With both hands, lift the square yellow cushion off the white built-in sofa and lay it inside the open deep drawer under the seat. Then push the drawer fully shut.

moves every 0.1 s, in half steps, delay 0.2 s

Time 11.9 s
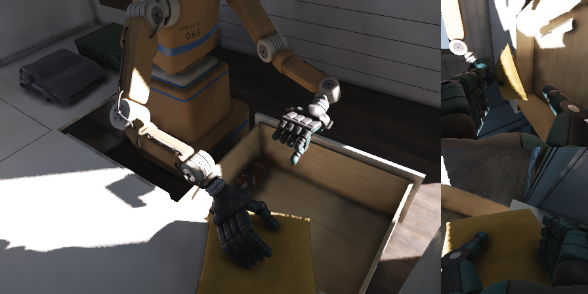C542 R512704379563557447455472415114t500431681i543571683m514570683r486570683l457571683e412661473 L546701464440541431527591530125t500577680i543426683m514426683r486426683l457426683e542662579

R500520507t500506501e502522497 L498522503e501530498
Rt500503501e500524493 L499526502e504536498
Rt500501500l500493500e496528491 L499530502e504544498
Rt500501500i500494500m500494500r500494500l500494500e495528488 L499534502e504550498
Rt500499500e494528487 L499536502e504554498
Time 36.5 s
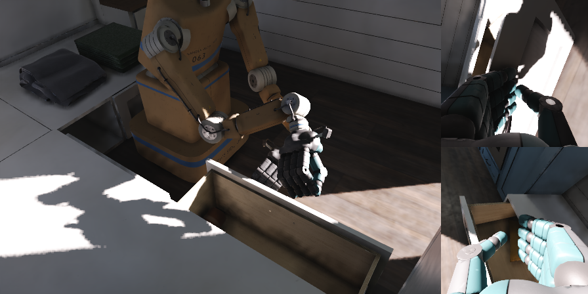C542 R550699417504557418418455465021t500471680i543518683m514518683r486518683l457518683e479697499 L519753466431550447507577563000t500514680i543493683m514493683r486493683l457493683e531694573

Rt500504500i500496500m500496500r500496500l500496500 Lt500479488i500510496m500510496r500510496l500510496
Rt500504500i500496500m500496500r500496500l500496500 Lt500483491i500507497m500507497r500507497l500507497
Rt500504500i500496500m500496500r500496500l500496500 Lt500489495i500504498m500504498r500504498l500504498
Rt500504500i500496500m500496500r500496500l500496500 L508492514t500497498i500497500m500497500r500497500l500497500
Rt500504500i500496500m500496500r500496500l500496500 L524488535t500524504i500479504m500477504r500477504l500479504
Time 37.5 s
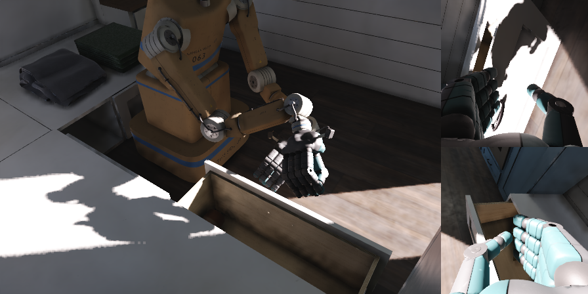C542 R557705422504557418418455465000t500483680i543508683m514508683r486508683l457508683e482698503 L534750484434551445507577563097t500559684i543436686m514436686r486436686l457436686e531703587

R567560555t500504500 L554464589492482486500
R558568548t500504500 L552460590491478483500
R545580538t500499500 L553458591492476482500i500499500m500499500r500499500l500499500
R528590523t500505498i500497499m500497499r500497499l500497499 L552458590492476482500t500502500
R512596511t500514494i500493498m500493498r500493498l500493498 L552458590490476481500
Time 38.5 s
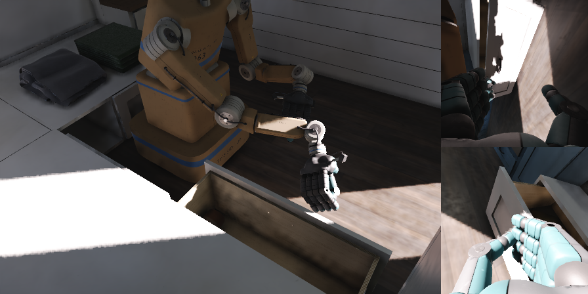C542 R573748434503556417418454466000t500490678i543505683m514505683r486505683l457505683e494693515 L562731529479556420509583555122t500576680i543428684m514428684r486428684l457428684e524717643

R460508454501502503500t500498500i500501500m500502500r500502500l500501500 L511488518
R459498451t500498500m500502500r500502500 L502494504
R455496446
R448498435499502502500m500503501r500503501
R448498435 L498498499
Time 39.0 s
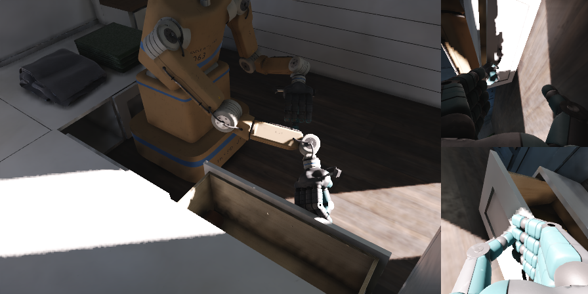C542 R564751423501556417418453467000t500487679i543505682m514505682r486505682l457505682e489695509 L565729535485554417509584553122t500576680i543428684m514428684r486428684l457428684e525715652

R452496440499500502500 L500498500
R453496442
R453496445501502503500m500502501r500502501 L500496500
R453496442
R451496441499502502500m500501501
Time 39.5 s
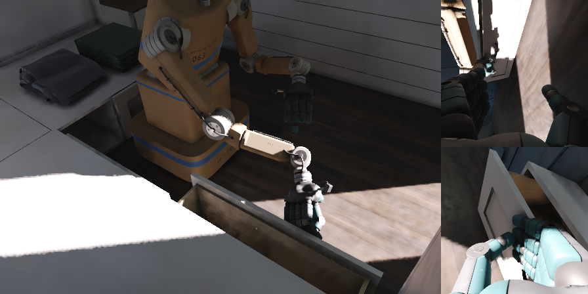C542 R552752406499556417419451468000t500487679i543506682m514506683r486506683l457506683e481697501 L565729534485554417509584553122t500576680i543428684m514428684r486428684l457428684e525715652

R451496441499502502500r500502501
R451496441499502502500
R453496442499502502500r500501501
R455496446499502502500
R460496454499502502500t500501500
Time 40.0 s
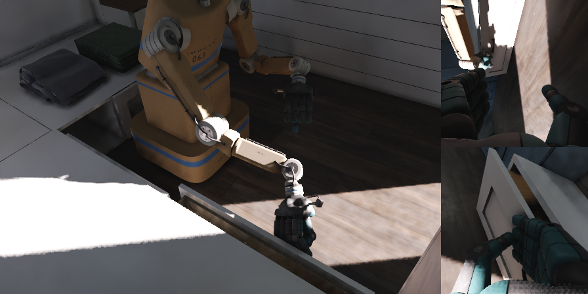C542 R541752393498555417419450469000t500487679i543505683m514505683r486505683l457505683e475696493 L565729534485554417509584553122t500576680i543428684m514428684r486428684l457428684e525715652

R467496462
R471496470
R477496475499502502500
R481496482
R488494489
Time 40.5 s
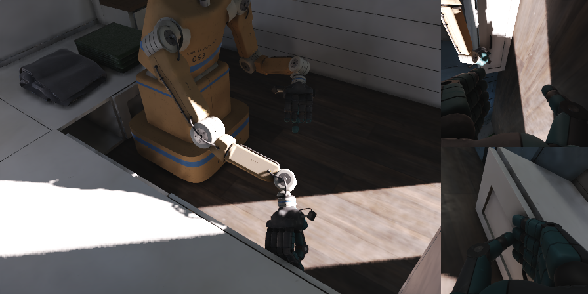C542 R534752383496554416419449471000t500487679i543506683m514506683r486506683l457506683e472694487 L565729534485554417510584553122t500576680i543428684m514428684r486428684l457428684e525715652

Rm500501500
hold
Rm500502501r500502501
R491494492
R496492502t500498501i500506502m500506502r500506502l500506502
R509486521t500482502i500521503m500521503r500521503l500523503
R525476545500500500500t500469502i500536502m500536502r500536502l500539502 L499496502
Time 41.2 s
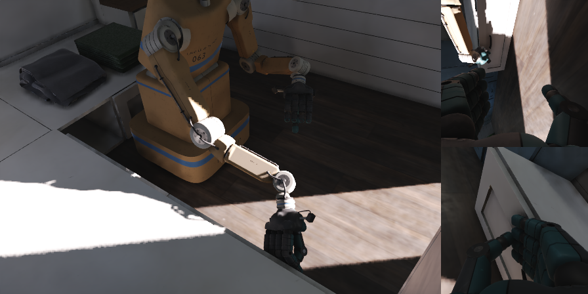C542 R534752383496554416419449471000t500487679i543505682m514505682r486505682l457505682e472694487 L565729534485554417509584554122t500576680i543428684m514428684r486428684l457428684e525715652

R538466566t500464501i500538500m500539500r500539500l500541500
R533448570t500470499i500526499m500526499r500526499
R515426557i500515499m500515499r500515499
R499414546
R493408540
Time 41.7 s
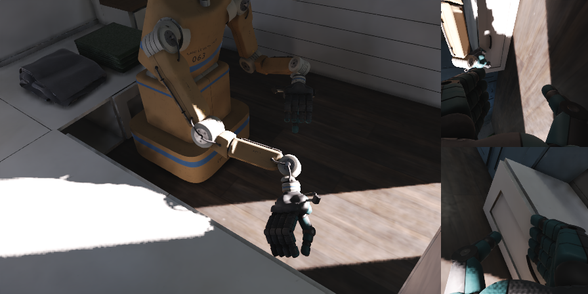C542 R540741397496555416419449470071t500451681i543548684m514548684r486548684l457548684e471699495 L565729534485554417509584553122t500576680i543428684m514428684r486428684l457428684e525715652

R493416535
R495430529
R495452520
R497474510
hold
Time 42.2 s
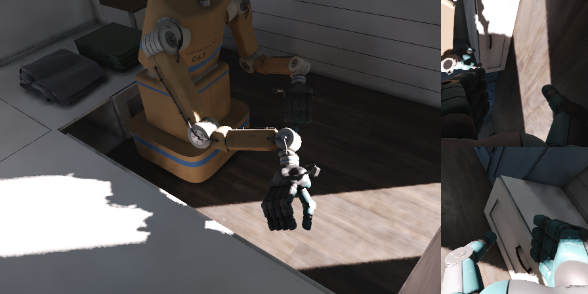C542 R539722406497555416419449470079t500446680i543551684m514551684r486551684l457551684e468702497 L565729534485554417509584553122t500576680i543428684m514428684r486428684l457428684e525715652

hold
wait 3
R498496499
hold
hold
hold
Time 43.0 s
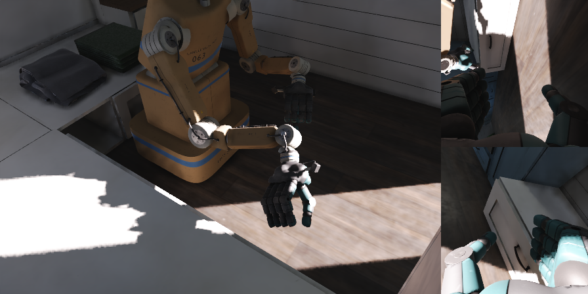C542 R539722406496554416419449471079t500446680i543551684m514551684r486551684l457551684e469702497 L565729534485554417509584553122t500576680i543428684m514428684r486428684l457428684e525715652

hold
hold
hold
hold
hold
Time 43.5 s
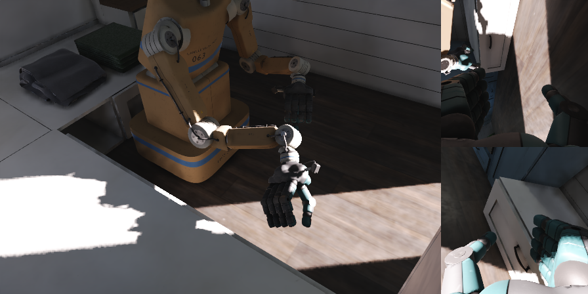C542 R539722406496554416419449471079t500446680i543551684m514551684r486551684l457551684e469702497 L565729534485554417509584553122t500576680i543428684m514428684r486428684l457428684e525715652

hold
hold
hold
hold
hold
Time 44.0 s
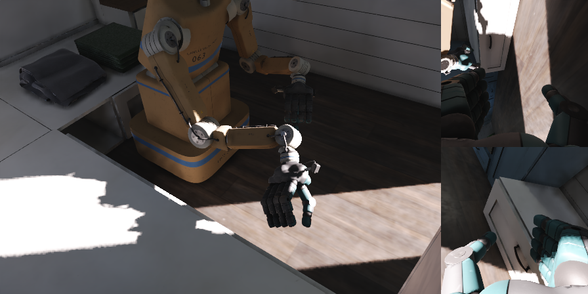C542 R539722406496554416419449471079t500446680i543551684m514551684r486551684l457551684e469702497 L565729534485554417509584554122t500576680i543428684m514428684r486428684l457428684e525715652

done
